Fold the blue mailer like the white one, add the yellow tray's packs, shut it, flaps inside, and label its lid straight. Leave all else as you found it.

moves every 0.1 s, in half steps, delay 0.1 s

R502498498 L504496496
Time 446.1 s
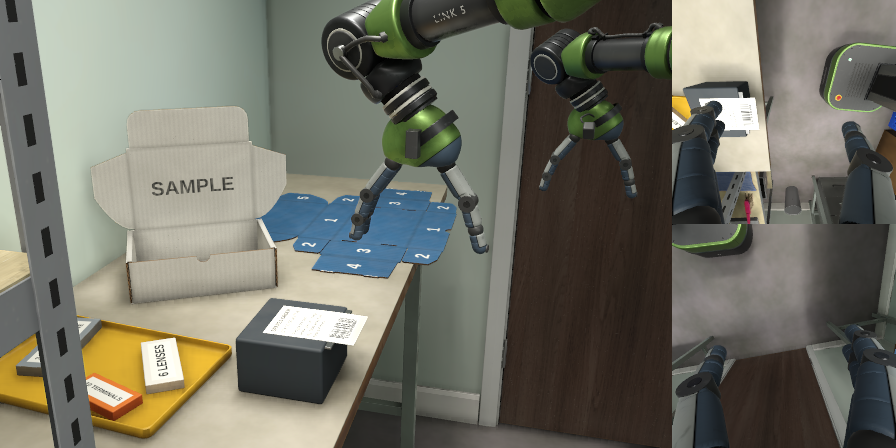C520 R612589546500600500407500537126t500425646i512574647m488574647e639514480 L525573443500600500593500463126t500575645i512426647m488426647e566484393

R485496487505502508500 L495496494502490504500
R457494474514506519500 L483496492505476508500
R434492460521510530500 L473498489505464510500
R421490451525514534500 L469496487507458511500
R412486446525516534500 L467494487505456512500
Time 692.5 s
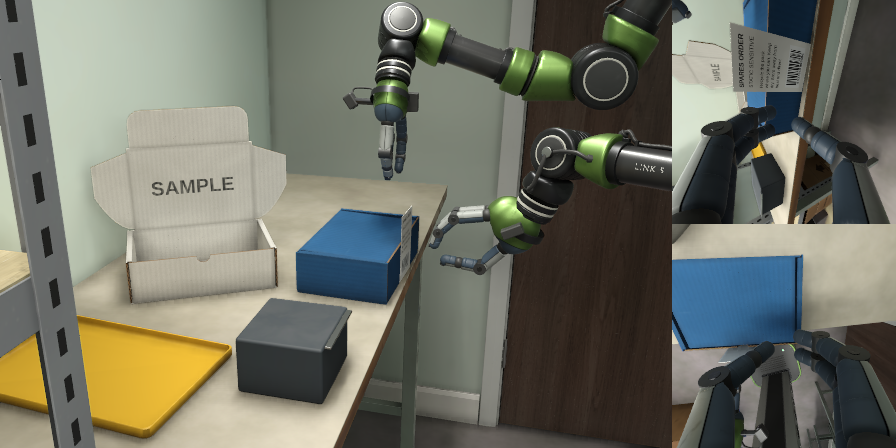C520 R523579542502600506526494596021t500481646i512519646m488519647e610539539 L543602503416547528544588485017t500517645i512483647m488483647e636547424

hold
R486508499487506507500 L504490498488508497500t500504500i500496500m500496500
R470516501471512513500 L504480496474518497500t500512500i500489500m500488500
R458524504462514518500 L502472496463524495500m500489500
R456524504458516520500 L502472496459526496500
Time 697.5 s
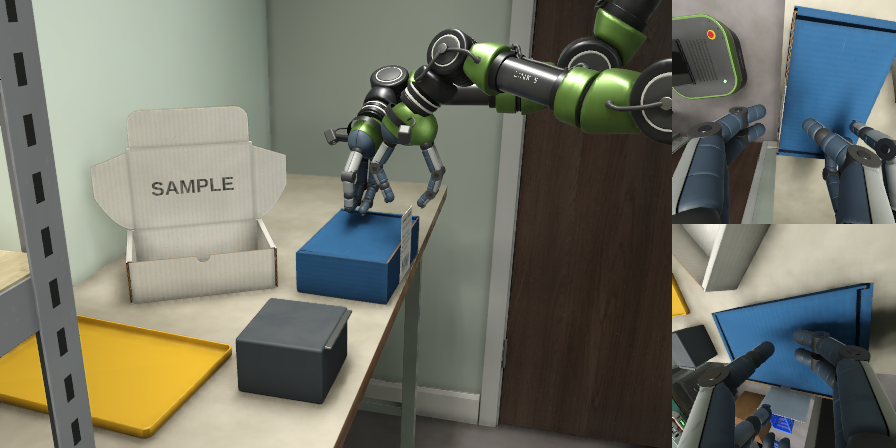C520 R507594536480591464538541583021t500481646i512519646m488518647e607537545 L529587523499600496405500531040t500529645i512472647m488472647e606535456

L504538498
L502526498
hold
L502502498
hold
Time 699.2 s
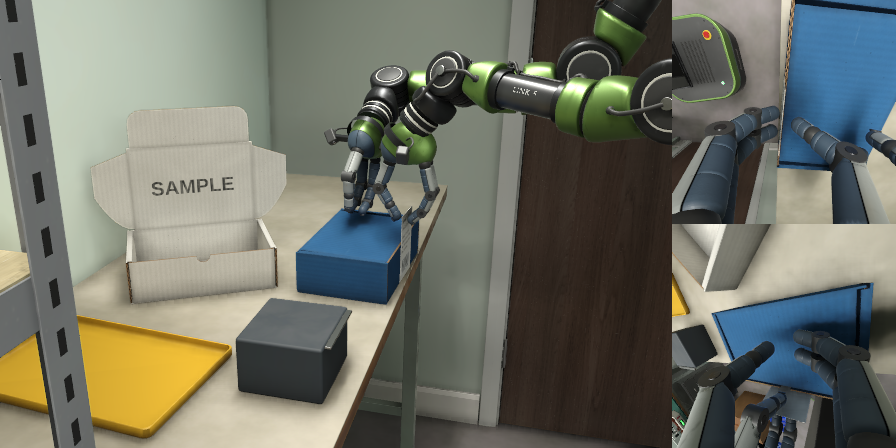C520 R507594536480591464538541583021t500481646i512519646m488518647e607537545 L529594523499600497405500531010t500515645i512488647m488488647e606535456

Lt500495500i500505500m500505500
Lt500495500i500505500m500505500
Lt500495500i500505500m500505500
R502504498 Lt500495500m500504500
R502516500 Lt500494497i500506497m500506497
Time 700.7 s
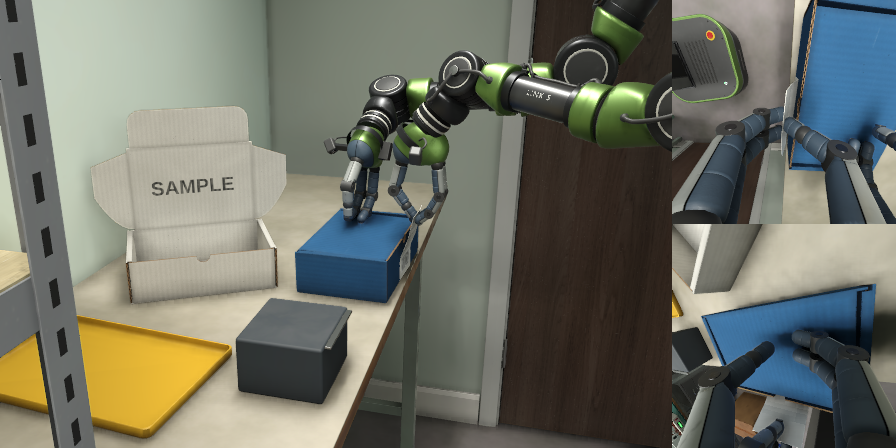C520 R507598537480591464538541583019t500481646i512517646m488516645e606536546 L535593521499600497405500531000t500507644i512495646m488495646e611538452

Ri500503502m500505502 L519476492
Rm500507503 L514480495
Rm500503501
hold
Ri500504501
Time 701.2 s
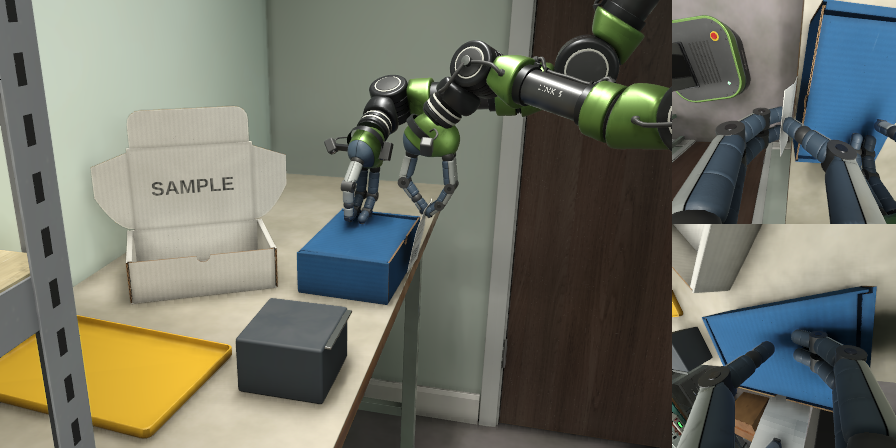C520 R507599537480591464538541583019t500481646i512517647m488518646e606536545 L538590520499600497405500531000t500506644i512495646m488494646e612539451

Rm500503501
hold
Ri500505501
R502492498 L504484496502496500500
R502474498i500505501m500504502 L505460493504492500500
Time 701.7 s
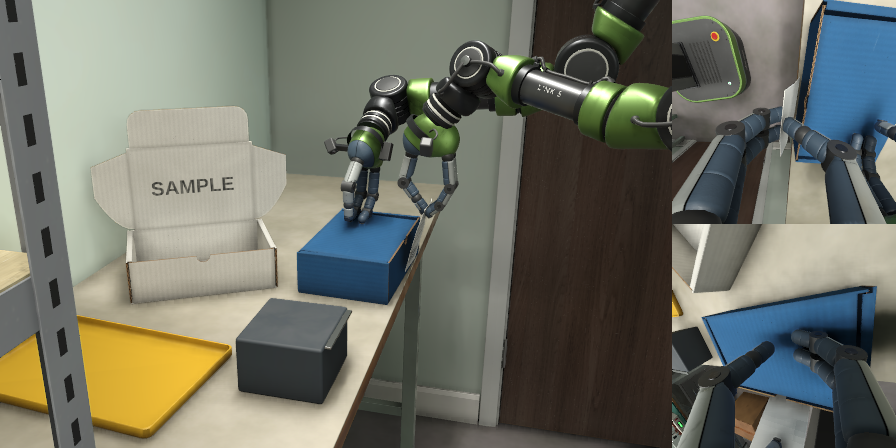C520 R507599537480591464538541583019t500481646i512517646m488517646e606536545 L538590520499600497405500531000t500506644i512495646m488494646e612539451

R501458506506498497500i500505501 L507438491506482499500
R500450518516494494500i500501500m500499500 L505430489504470498500
R497456534525490490500i500498499m500498499 L499434490504462498500
R494466547531488487500i500497499 L493444493502456500500
R491476557537486484500 L487456493502454500500t500484492i500517491
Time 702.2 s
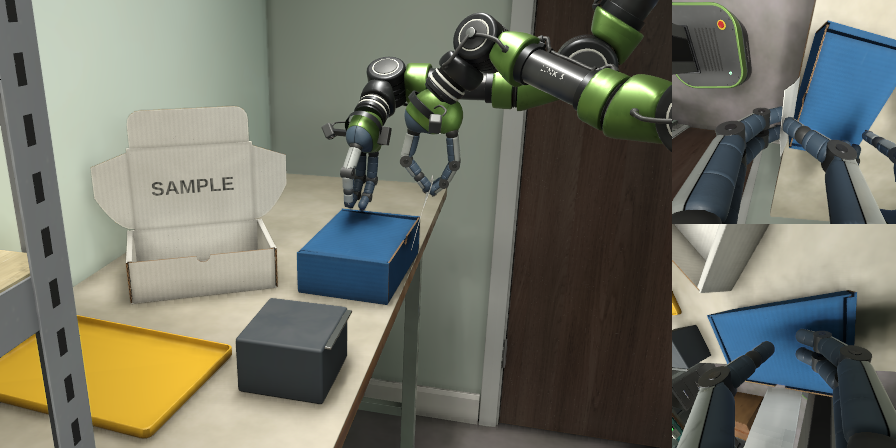C520 R507591541485595473536531588022t500481646i512520647m488519647e603535546 L538577518500600500401500513000t500506644i512495646m488494646e611538453

R492482559538486482500 L485462493500452500500
R494484561540486482500i500499500 L485468493502452502500
R494482559540486482500 L487474493502452504500
R497484549535488485500 L487480495505454506500
R499488528 L487486495507454507500
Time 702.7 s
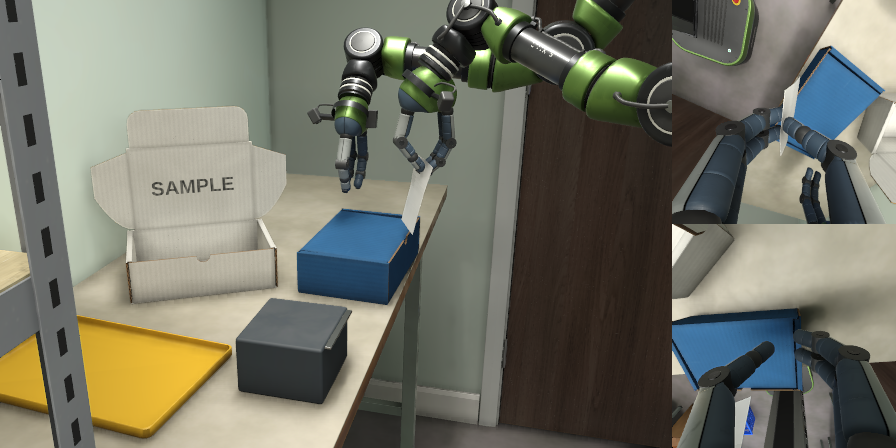C520 R505588555499600500528501596021t500481646i512518646m488519647e593528548 L534570517499600502403499477000t500506644i512495646m488494646e608535457

L485490495509454509500
L485494495509454509500
R502498498 L485496495509456511500
L485496495509456511500
L485496495509456511500
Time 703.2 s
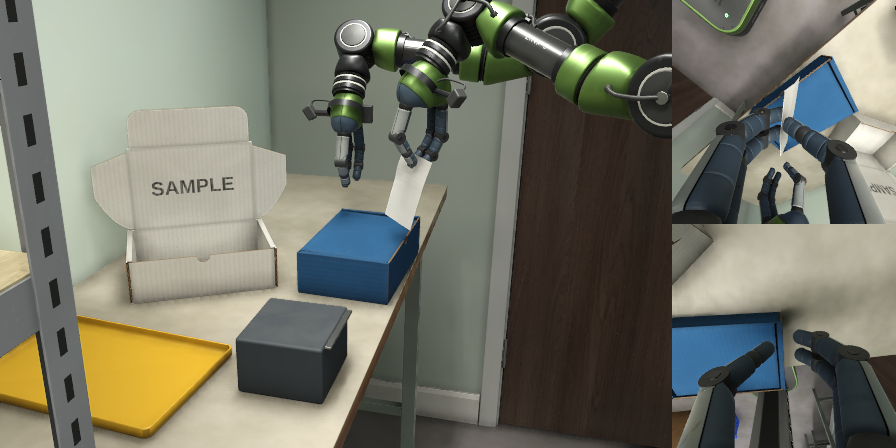C520 R505587557502600506526494596021t500481646i512518646m488519647e592527548 L531569517490599506416495446000t500506644i512495646m488494646e606534459

L484496496509454509500t500485492m500517491
L486496497509454509500
L486496497511456511500
L488498497511456511500
L488498497513456511500
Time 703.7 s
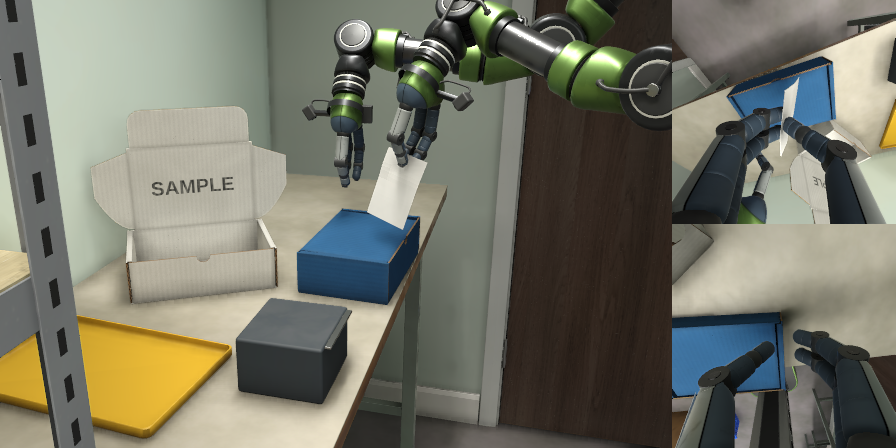C520 R505587557502600506526494596021t500481646i512518646m488519647e592527548 L527568517480598509440495420000t500506644i512495646m488494646e604532462

L488498499517456510500
L488500499519458510500
L490502501521460512500
L490502501523462512500
L492502503525462512500
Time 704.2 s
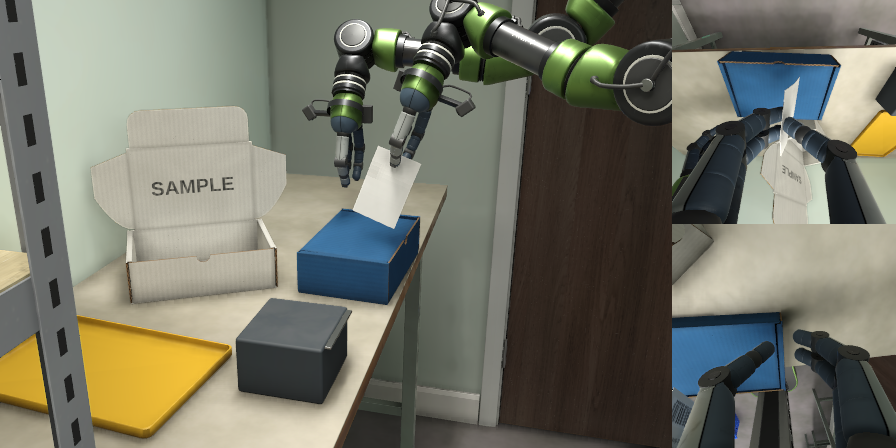C520 R505587557502600506526494596021t500481646i512518646m488519647e592527548 L524569517469594513468503405000t500506644i512495646m488494646e603531462

L492502503525462512500
L490502503525462512500
L490502503525462512500
L492502503525462512500
L492502503525462512500
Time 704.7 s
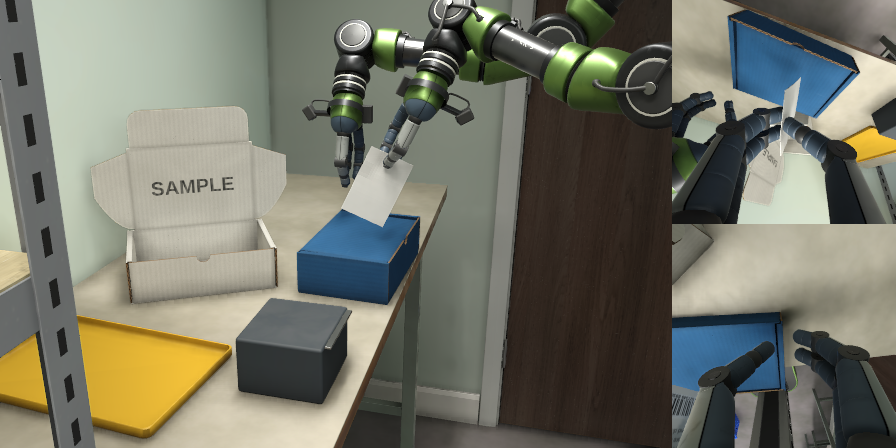C520 R505587557502600506526494596021t500481646i512518646m488519647e592527548 L521569519456588519495519402000t500506644i512495646m488494646e603532461

L492502503525462512500
L492504505527462511500
L492504505527462511500
L492504505529464511500
L490504503531466509500
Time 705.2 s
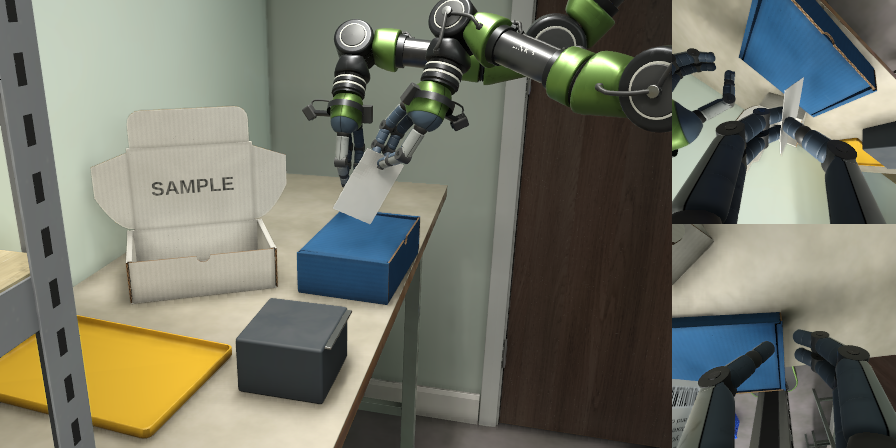C520 R505587557502600506526494596021t500481646i512518646m488519647e592527548 L518570520442579521520539410000t500506644i512495646m488495646e604533460

L490506503535468509500
L490506505537470509500
L492506505537472509500t500486493
L492506505537472507500
L492508505539474506500
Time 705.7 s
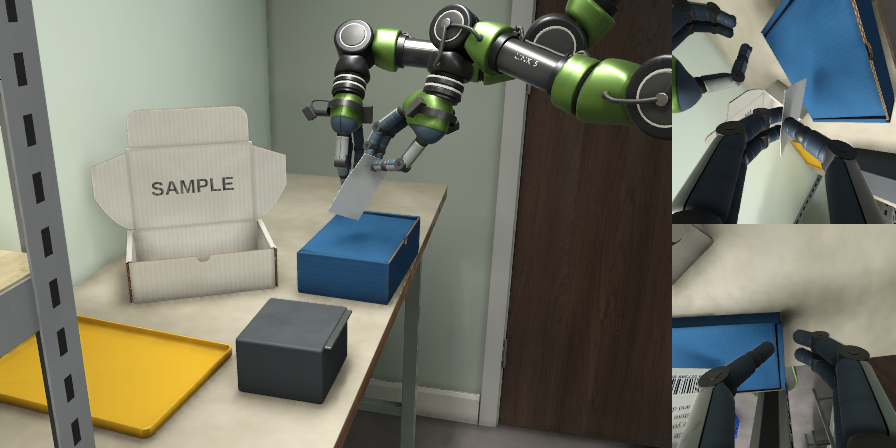C520 R505587557502600506526494596021t500481646i512518646m488519647e592527548 L516572522432569525536562430000t500506644i512495646m488495646e606535456

L491508507539474508500
L492508505539474508500
L493506507539472508500
L493506507539472506500
L493508507539474506500
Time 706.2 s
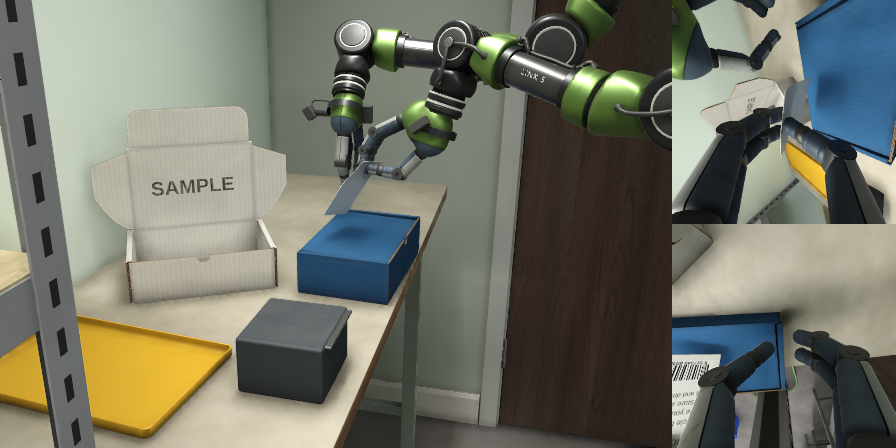C520 R505587557502600506526494596021t500481646i512518646m488519647e592527548 L513573524423557528544580459000t500506644i512495646m488495646e609538452

L491506507539474506500
L492506505531478507500
L496502500518486504500
hold
L502498498
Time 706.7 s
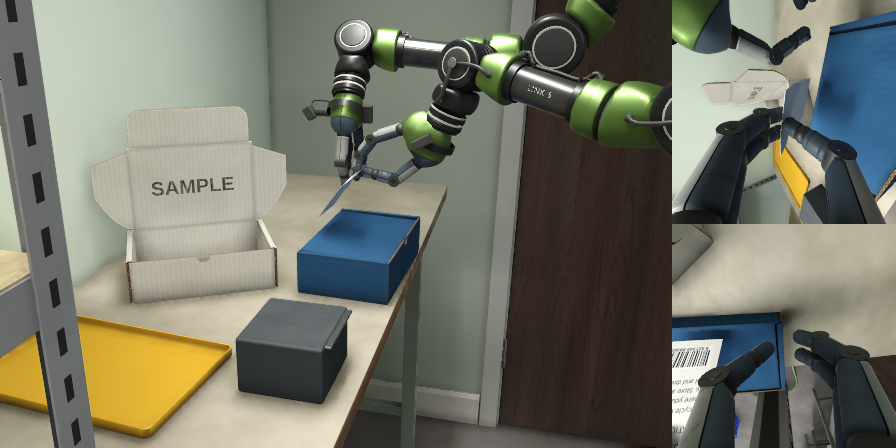C520 R505587557502600506526494596021t500481646i512518646m488519647e592527548 L511575525416547527545588485000t500506644i512495646m488495646e611539450

hold
hold
L506508497
L510518495
L512526495500502500500
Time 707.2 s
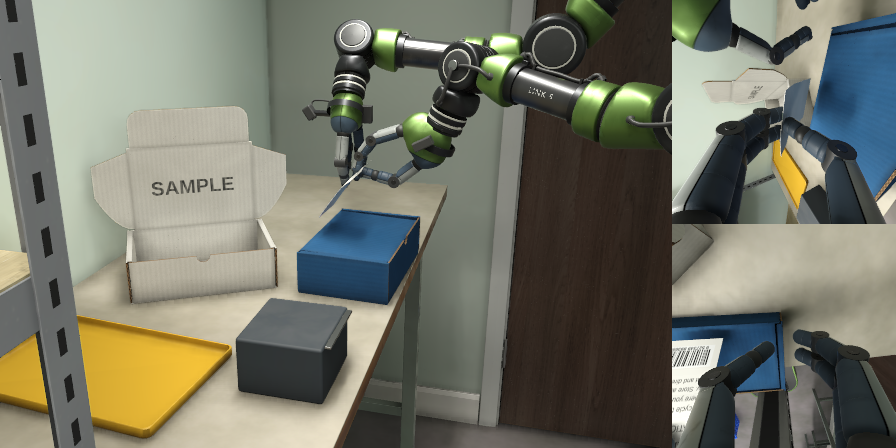C520 R505587557502600506526494596021t500481646i512518646m488519647e592527548 L512576525416547527545588485000t500506644i512495646m488495646e611539450

L512528495
L510526495
L508526495t500486494i500518490m500518490
L510526495
R501498492500500502500 L516528494500500498500
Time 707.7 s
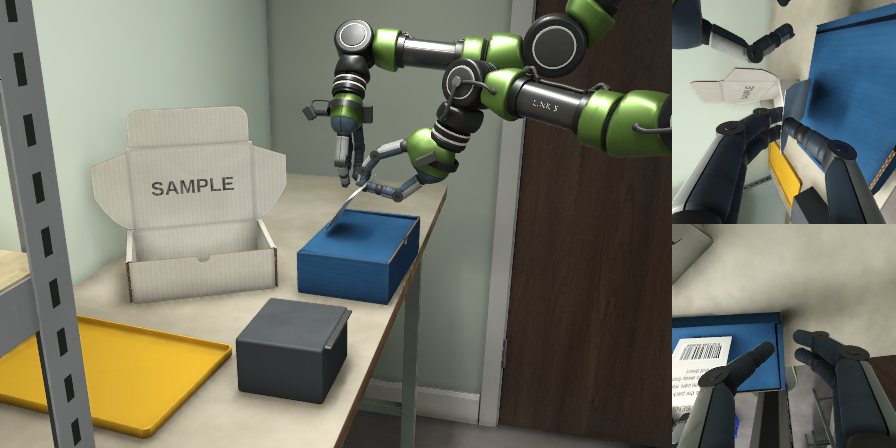C520 R505587557502600506526494596021t500481646i512518646m488519647e592527548 L513582524416547528545588485000t500507644i512495646m488495646e612540449

R503504464503500508500 L519530492500500496500
R501510430506500516500 L523530492499500494500
R499514406506498520500 L523532490497500492500
R496516398504498518500 L523534490497500492500
R488522401501500508500 L519536490497500492500
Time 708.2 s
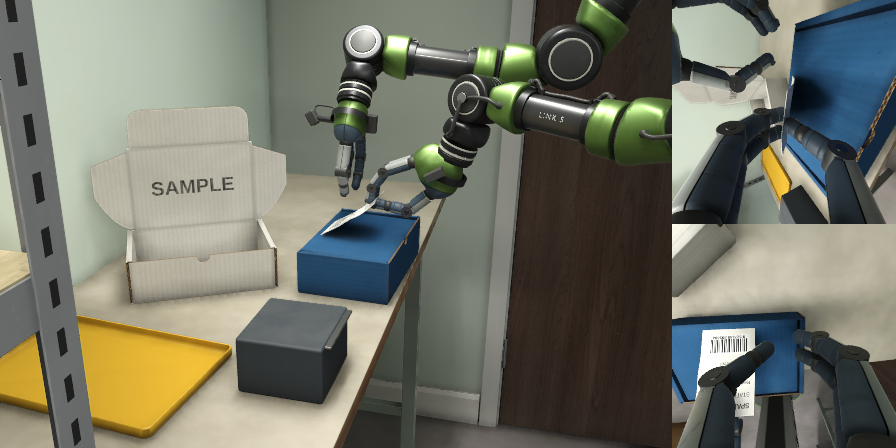C520 R504589544492599509526494596021t500481646i512518646m488519647e599533541 L518589523418551527549586484000t500507644i512495646m488495646e614541448

R483532407500500498500 L516534494497500492500
R481538427497502486500 L510524497
R487544447494502480500
R495542470494502484500 L502504498
R503536486
